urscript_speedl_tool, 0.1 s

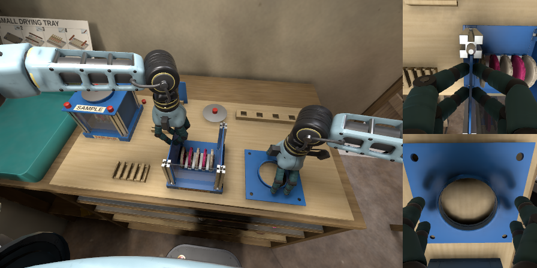R 236 525 241, 0 100 -1, -11 -1 -99, 112, tips 19 -64 131, 19 64 131, -19 64 131, -19 -64 131. L -83 446 314, -1 100 -1, 99 1 -11, 0, tips 19 9 130, 19 -7 130, -19 -7 131, -19 9 131. Base. Head 7 54. Camera 1457, 0 81 59, 100 0 0

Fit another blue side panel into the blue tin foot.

speedl(in_tool([0.000, 0.000, 0.000, 0.00, 0.00, 0.00]), a=5) # right
rq_move(0) # right
set_thumb([0.000, 0.000, 0.000]) # right
set_index([0.000, 0.000, 0.000]) # right
set_middle([0.000, 0.000, 0.000]) # right
set_ring([0.000, 0.000, 0.000]) # right
speedl(in_tool([0.000, 0.000, 0.000, 0.00, 0.00, 0.00]), a=5) # left
rq_move(225) # left
set_thumb([0.000, 0.063, 0.006]) # left
set_index([0.000, -0.070, 0.001]) # left
set_middle([0.000, -0.075, 0.002]) # left
set_ring([0.000, 0.059, 0.001]) # left
set_base([0.000, 0.000, 0.00])
set_head([0.00, 0.00])
